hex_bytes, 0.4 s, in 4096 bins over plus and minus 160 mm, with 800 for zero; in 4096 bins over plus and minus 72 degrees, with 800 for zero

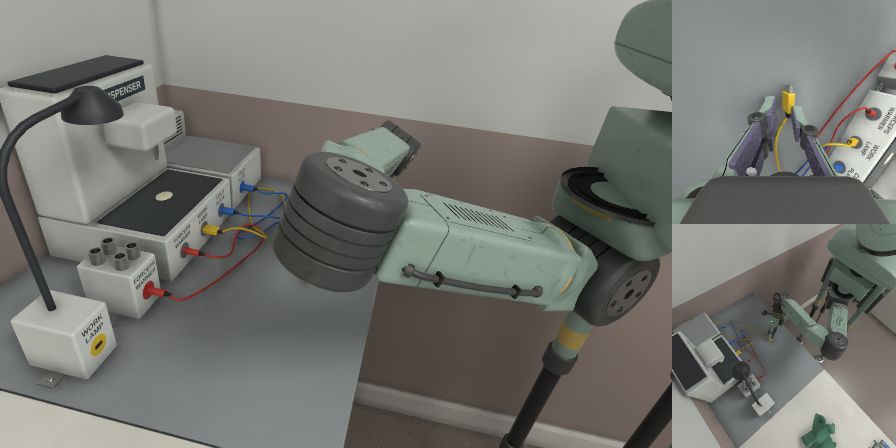R -5 474 631, -48 87 -11, -85 -49 -20, 19. Base. Camera 503, 4 53 85, 100 -8 0

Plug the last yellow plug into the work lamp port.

80283F83D800800800D78800800800
